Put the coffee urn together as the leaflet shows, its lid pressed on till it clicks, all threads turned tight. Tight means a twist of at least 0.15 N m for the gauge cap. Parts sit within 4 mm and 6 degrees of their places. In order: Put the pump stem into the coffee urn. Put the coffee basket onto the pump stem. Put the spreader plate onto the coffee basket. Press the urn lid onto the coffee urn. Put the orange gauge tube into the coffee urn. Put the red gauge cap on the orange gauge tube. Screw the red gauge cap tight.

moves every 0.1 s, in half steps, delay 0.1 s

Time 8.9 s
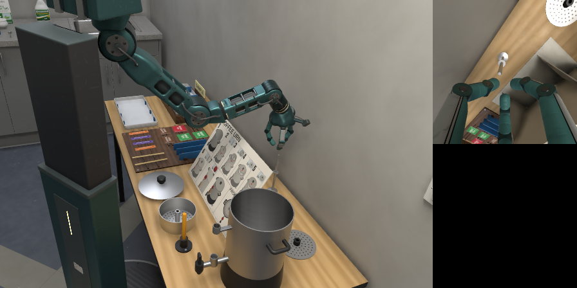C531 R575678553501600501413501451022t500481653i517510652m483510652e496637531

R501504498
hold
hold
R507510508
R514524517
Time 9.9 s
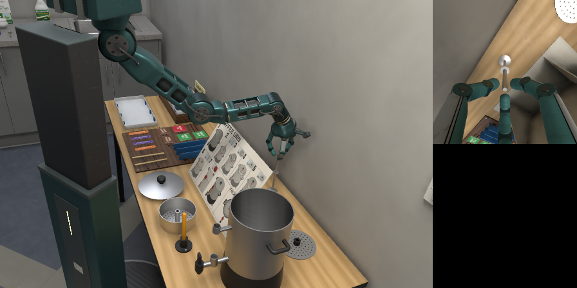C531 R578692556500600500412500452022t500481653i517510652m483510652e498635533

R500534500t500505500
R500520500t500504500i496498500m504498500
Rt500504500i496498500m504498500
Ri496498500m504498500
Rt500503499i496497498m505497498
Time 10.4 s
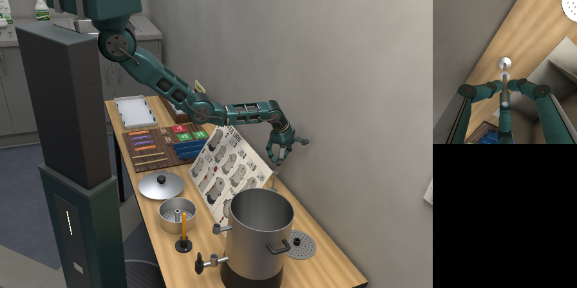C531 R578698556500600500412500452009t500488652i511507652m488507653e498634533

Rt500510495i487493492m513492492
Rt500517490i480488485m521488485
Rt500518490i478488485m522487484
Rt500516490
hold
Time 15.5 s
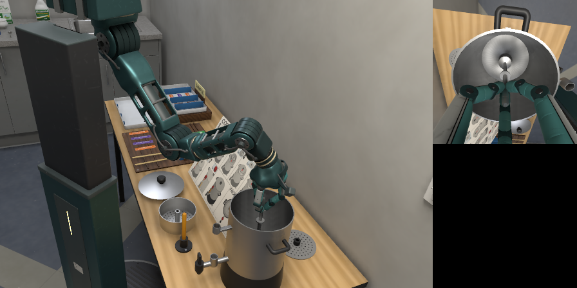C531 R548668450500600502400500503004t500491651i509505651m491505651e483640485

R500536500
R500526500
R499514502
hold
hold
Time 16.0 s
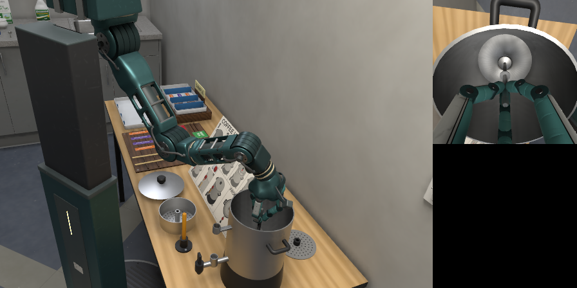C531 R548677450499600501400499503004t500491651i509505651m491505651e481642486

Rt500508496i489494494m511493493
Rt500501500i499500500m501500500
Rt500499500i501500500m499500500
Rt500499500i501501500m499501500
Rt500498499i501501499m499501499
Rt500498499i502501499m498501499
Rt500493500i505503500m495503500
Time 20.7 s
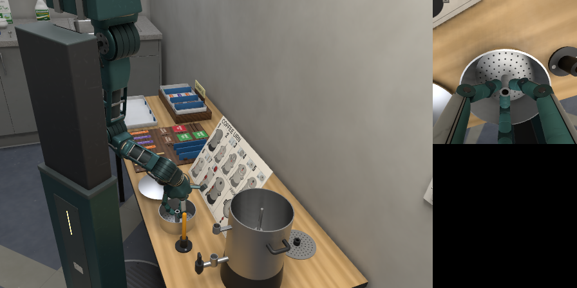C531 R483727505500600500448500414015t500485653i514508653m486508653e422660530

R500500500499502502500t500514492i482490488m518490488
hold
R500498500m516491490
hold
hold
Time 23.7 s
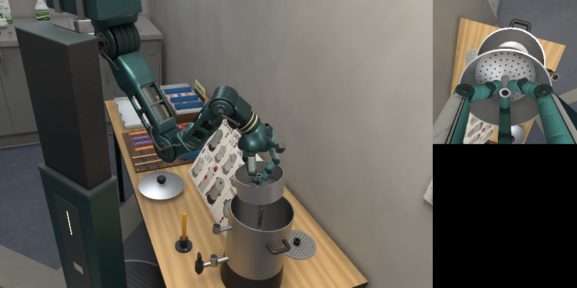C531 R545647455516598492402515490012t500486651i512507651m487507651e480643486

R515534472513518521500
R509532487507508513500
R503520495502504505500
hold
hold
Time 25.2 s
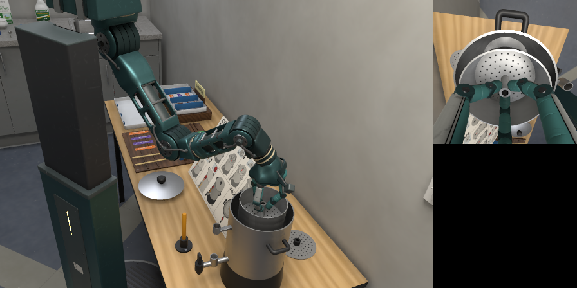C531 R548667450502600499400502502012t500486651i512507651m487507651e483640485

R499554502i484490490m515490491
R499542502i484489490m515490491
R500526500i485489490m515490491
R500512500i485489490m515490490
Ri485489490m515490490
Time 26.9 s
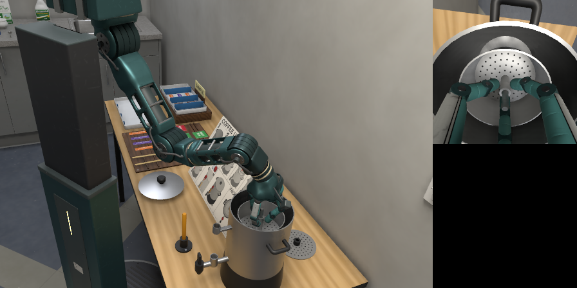C531 R548679450502600499400502502024t500480651i517510651m482510651e479644488

R500498500t500497501i503502501m497502501
R500482500
R500460500
R500442500
R499436502501498498500t500498500i502501500m498501500
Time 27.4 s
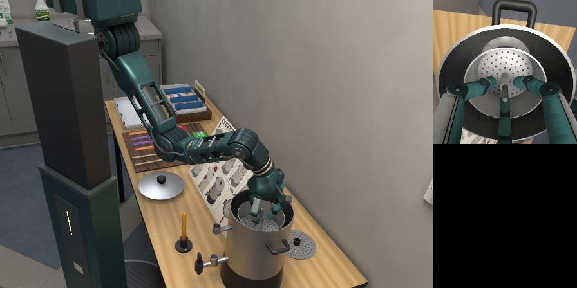C531 R548673450502600499400502502033t500475653i521512652m478512652e480643487

R499442511496496491500
R497452521490492481500
R496464541482484470500
R495470559479478463500
R494472581478474465500
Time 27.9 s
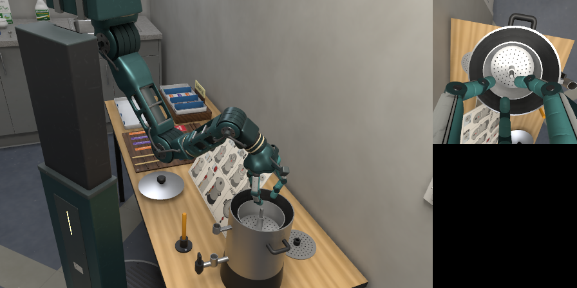C531 R548660456520598490402519492037t500473653i523513653m477513652e478646489

R494472597480470471500
R495474612486466483500
R498478620492464493500
R497484622496462500500
R494490622496460503500
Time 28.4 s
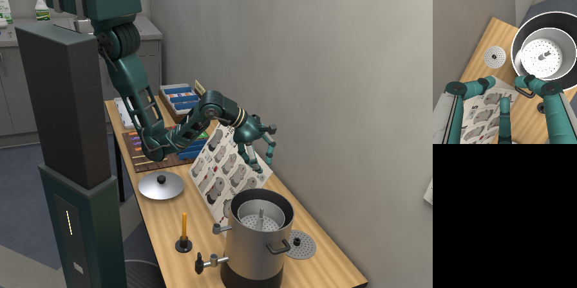C531 R547653485541590487414534461037t500473653i523513653m477513652e468655503

R490494622498460504500
R485496622498460504500
R482500623496458503500
R482502620496456503500
R482506611499460502500
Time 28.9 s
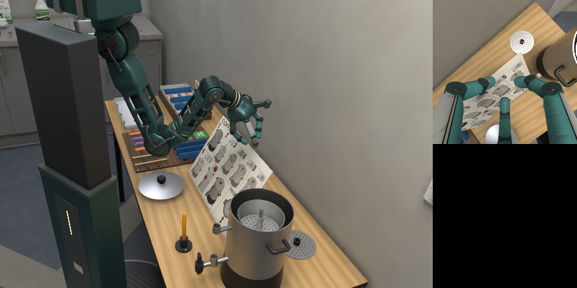C531 R543652518542591499435529430037t500473653i523513653m477513652e468656512

R483506598502468501500
R484506574502480501500
R490504547502490501500
R495502522
hold
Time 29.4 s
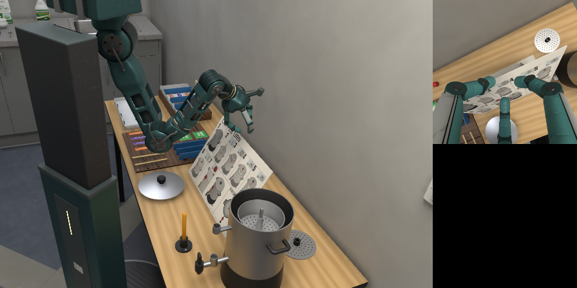C531 R540653539541591508451529418037t500473653i523513653m477513652e466657519

hold
R501500498
B499500500
B493500500
R500500500 B482500500
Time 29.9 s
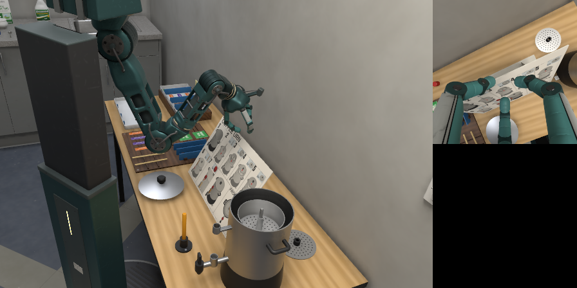C531 R540653538540591508450529418037t500473653i523513653m477513652e466657519

B469500504
B457499510
B447498512
B441498510
B438498508
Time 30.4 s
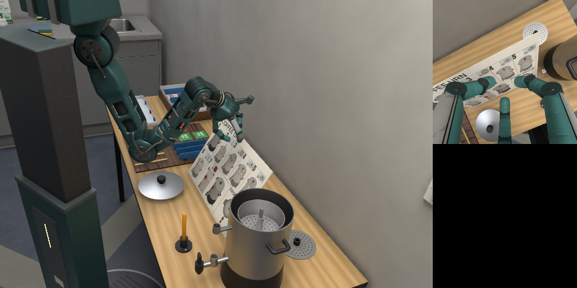C531 R528653520540591507450529419037t500473653i523513653m477513652e456657504

B438498506
B440498505
B446498503
B455498502
B466498501
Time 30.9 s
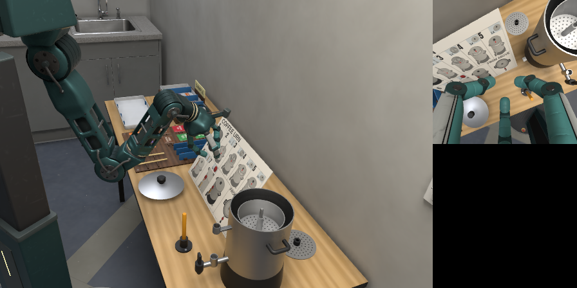C531 R509653494541591508450529418037t500473653i523513653m477513652e437657477

B478498499
hold
B499498490
B501498479
B500498465
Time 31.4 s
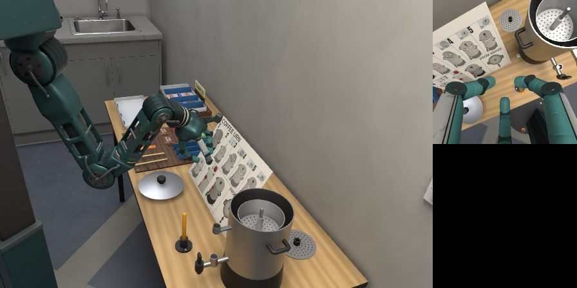C531 R505653487541591507449529419037t500473653i523513653m477513652e431657469

R498498495 B500498452
R497498492 B500498442
B500498434
B500498429
B500498425
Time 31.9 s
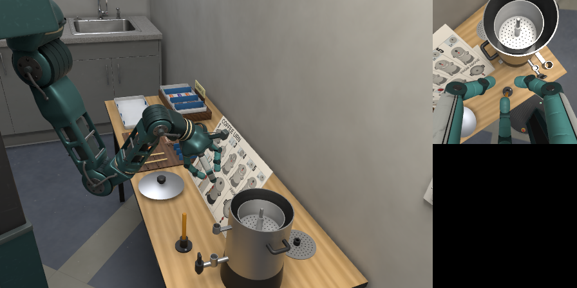C531 R510653463541591499434529431037t500473653i523513653m477513652e434657461

R500500500 B499498425
B499498428
B500498432
B500498439
B499498449
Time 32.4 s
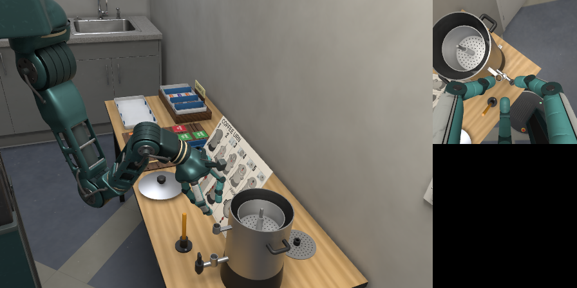C531 R509653430540591488418529451037t500473653i523513653m477513652e435657449

R502500504 B499498460
B499497473
B499497488
R500500502 B503497497
B512497500
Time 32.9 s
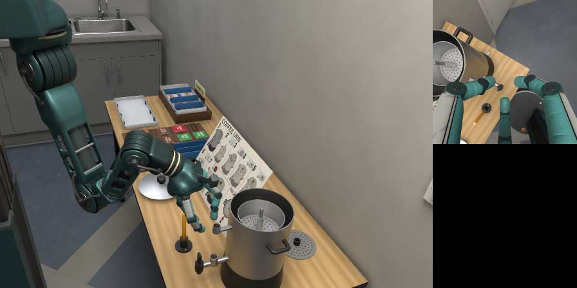C531 R506653418538591484413529460037t500473653i523513653m477513652e434657443

B524498504
B535498511
B544499514
B552499514
B559500513
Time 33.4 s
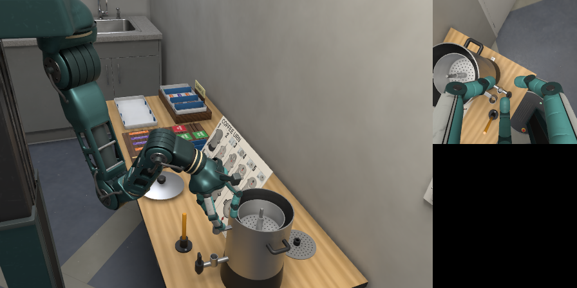C531 R521653422538591483412529462037t500473653i523513653m477513652e447657448

B564501512
B566501511
B567501509
B565502508
B562502508
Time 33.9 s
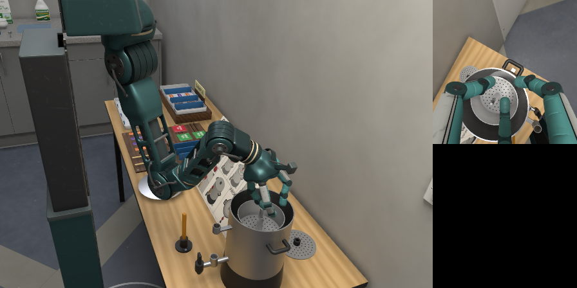C531 R555653436538591483413529461037t500473653i523513653m477513652e480657460

B557502505
B550502503
B540502502
B530502501
B520502500
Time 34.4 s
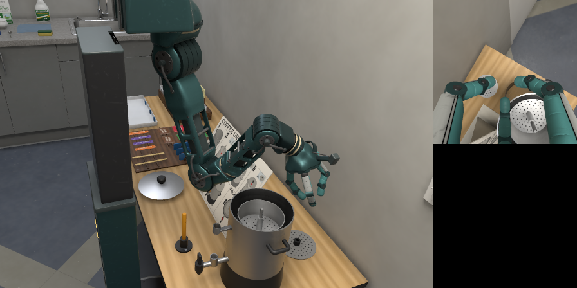C531 R581653448538591484413529460037t500473653i523513653m477513652e507657472

hold
hold
hold
hold
hold
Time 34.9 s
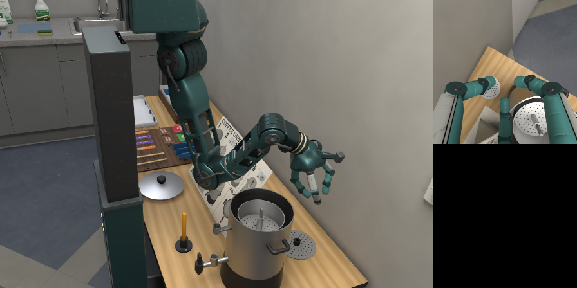C531 R583653449538591484413529460037t500473653i523513653m477513652e511657474

hold
hold
hold
hold
hold
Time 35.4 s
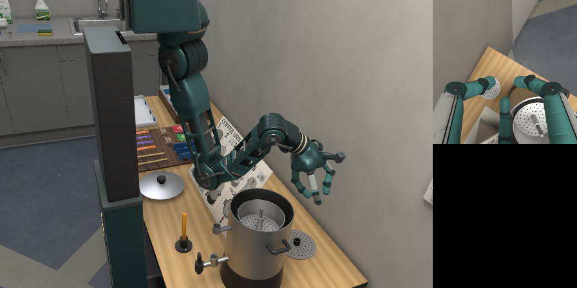C531 R583653449538591484413529460037t500473653i523513653m477513652e511657474

R509510513500496500500 B500500500
R519522528498492500500
R526534542494478503500
R531540549490464503500
R531542551488454503500
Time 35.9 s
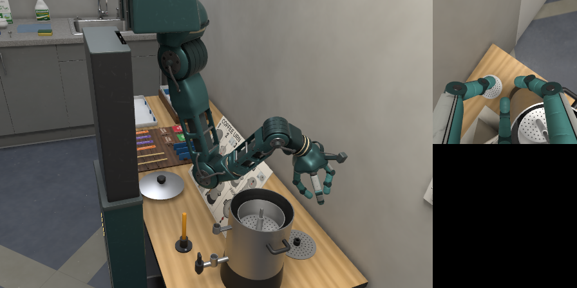C531 R587658455539591486418527449037t500473653i523513653m477513652e510658476

R529540550486450503500
R526538548486448503500
R526538546484448501500
R526540546482450502500
R524540546482450504500
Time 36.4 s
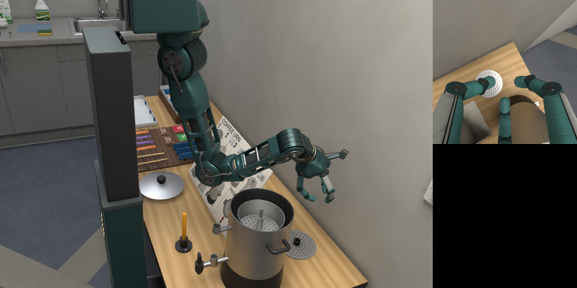C531 R595669469541591491450515415037t500473653i523513653m477513652e512658479

R522538544482450504500
R522538542480450502500
R522538538480450502500
R519538534480450504500
R517540531480450506500
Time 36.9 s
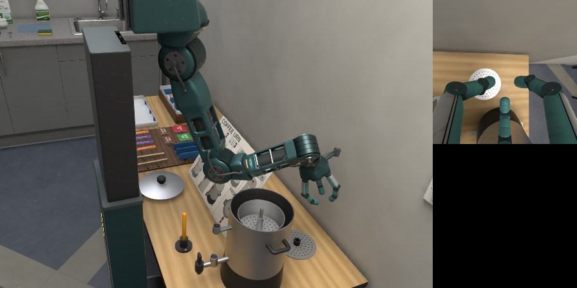C531 R601680480542590494495496400037t500473653i523513653m477513652e517656481

R515544529480452504500
R514550525480452504500
R514556523480450504500
R514566519478452504500
R509578513476452506500
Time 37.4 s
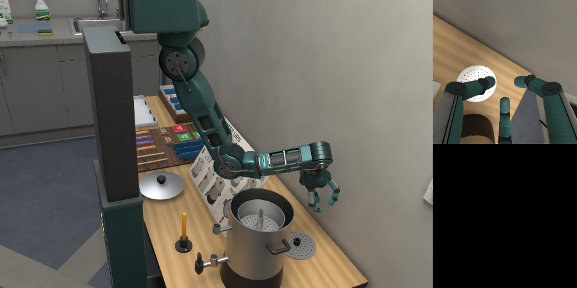C531 R605694487541591496540479411037t500473653i523513653m477513652e524653483

R501584508477452508500
R490586503477454512500
R475578494478456518500
R461566487478458522500
R450550484480464526500
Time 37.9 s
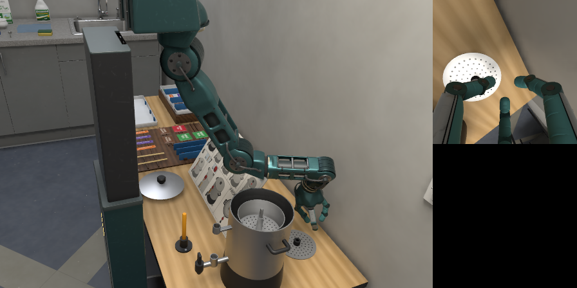C531 R602716487532594492576470442037t500473653i523513653m477513652e531650486

R446538485484470528500
R461528487490480521500
R475524492495488512500
R488514497
R496504498498500502500
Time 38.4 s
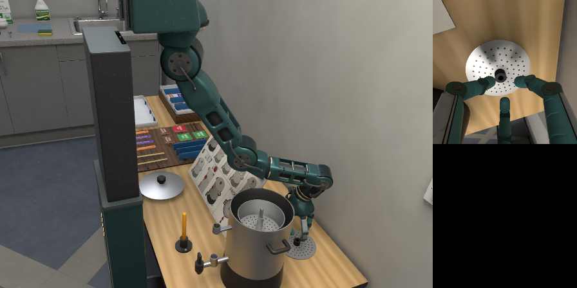C531 R591725484517598488590480462037t500473653i523513653m477513652e534648487

hold
R500500500500500500500
hold
R500502500
R500518500
R500534502t500503500i497499500m502499500
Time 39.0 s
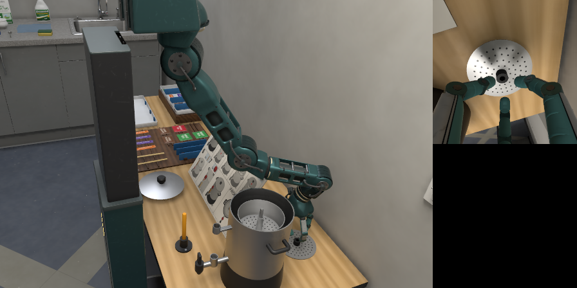C531 R591726484517598487590480462037t500473653i523513653m477513652e534648487

R500538502t500509500i493496500m507496500
R500534502t500513500i489494500m510494500
R498522500t500513500i489494500m510494500
Rt500506500i495497500
Rt500503497i494497496m506497496
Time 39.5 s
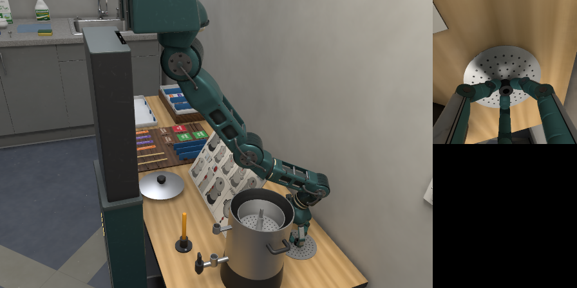C531 R591734484517598487590480462019t500484654i516509654m483510654e538645487

Rt500509494i486492491m514492491
Rt500515491i479488486m520488486
Rt500516491i479488486m521488487
Rt500515492i479488487
Rm520489488
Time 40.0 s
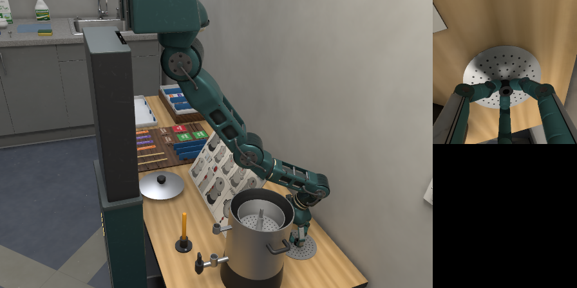C531 R591734484516598487590480462017t500485652i515509652m484509652e538645487

hold
hold
R502482502
R504460504502502498500
R514440519507512485500
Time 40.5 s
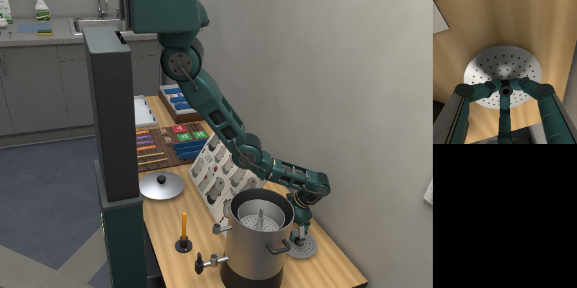C531 R591731485517598487590480462017t500485652i515509652m484509652e537646487

R523428532512524475500
R525424538517534470500
R523424536521540470500
R516424525526544476500
R511424513530546481500
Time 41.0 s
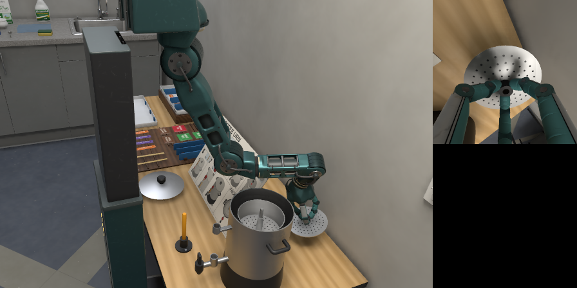C531 R597714492534594493573469439017t500485652i515509652m484509652e524654488

R507424505531546489500
R504424500532548493500
R504426496530550495500
R503430494528550499500
R505432493526550502500
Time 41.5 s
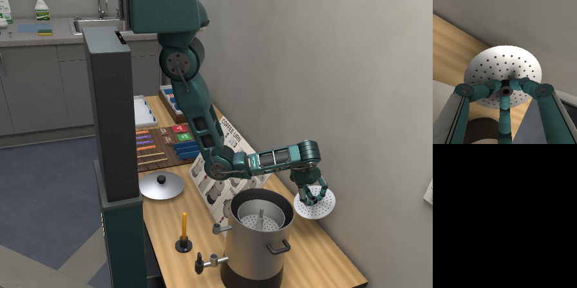C531 R599691494543590501531487406017t500485652i515509652m484509652e517656485

R507434493524552500500
R507434491524552500500
R507432491524552502500
R507430489522554502500t500514493i479489487m521489487
R505430490522554500500
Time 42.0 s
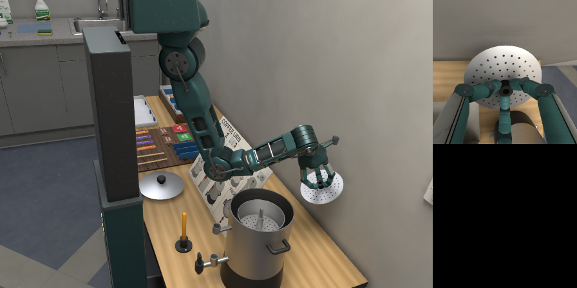C531 R601673492542591502483510402017t500485652i515509652m484509652e517656484

R505430490524552500500
R503430488524552500500
R503430488522552500500
R503428488522552500500i479489487m520489488
R501426488522550500500
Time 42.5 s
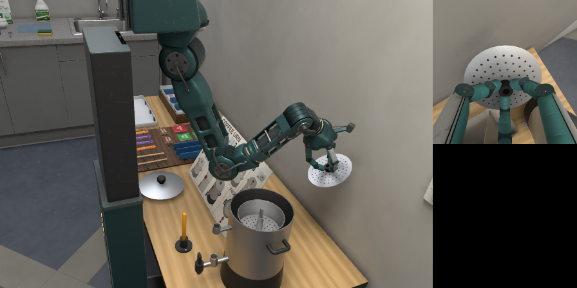C531 R602654488543591500439529426017t500484652i515509652m484509652e521655483

R501424486518544500500
R501436488512530501500
R499454490506514499500i479489487m521490488
R499476494i479489487m521490488
Ri479489487m521490488
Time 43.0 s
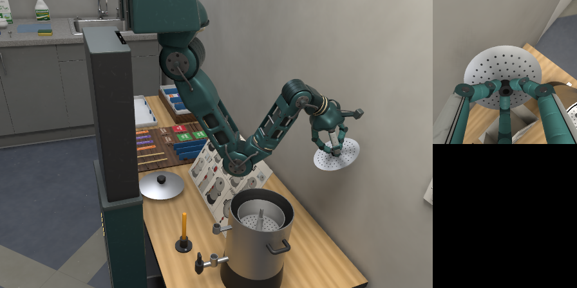C531 R602637485543590500422537450017t500484652i515509652m484509652e531649482

Ri479489487m521490488
Ri479489487m521490488
Ri479489487m521490488
Ri479489487m521490488 B495500501
Ri479489487m521490488 B485500502
R496498498500502500500i479489487m521490488 B474500503
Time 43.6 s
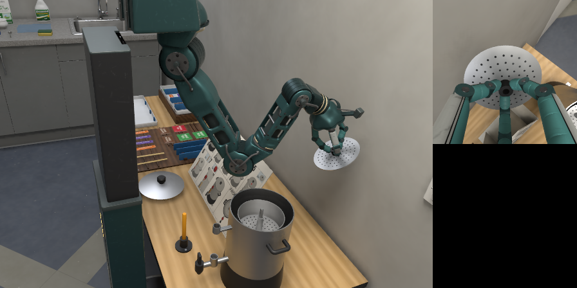C531 R601638485542591499422536449017t500484652i515509652m484509652e531649482

Ri479489487m521490488 B463500505
Ri479489487m521490488 B454500506
Ri479489487m521490488 B447499507
Ri478489487m521490488 B441499508
Ri478489487m521490488 B436499507
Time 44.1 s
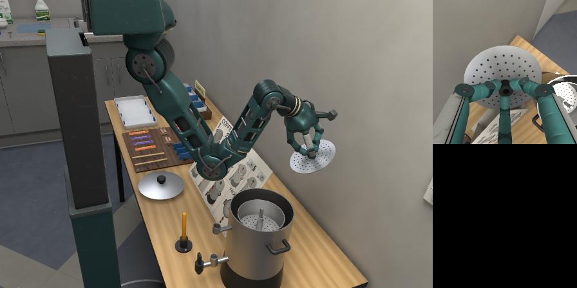C531 R579637478542591500422536448017t500484652i515509652m484509652e512649475

Ri478489487m521490488 B434500505
Ri478489487m521490488 B433500506
Ri478489487m521490488 B433499507
Ri478489487m521490488 B435499508
Ri478489487m521490488 B440500505
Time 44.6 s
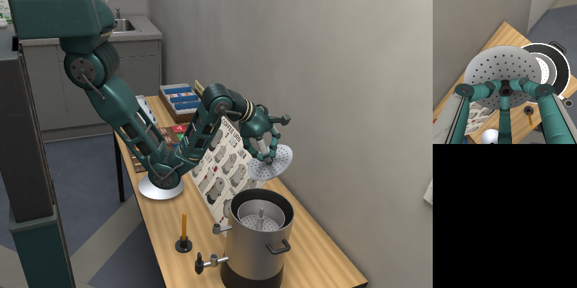C531 R546637467543590501424536446017t500484652i515509652m484509652e479649462

Ri478489487m521490488 B446500504
Ri478489487m521490488 B454500505
Ri478489487m521490488 B462500505
Ri478489487m521490488 B472500503
Ri478489487m521490488 B482500502
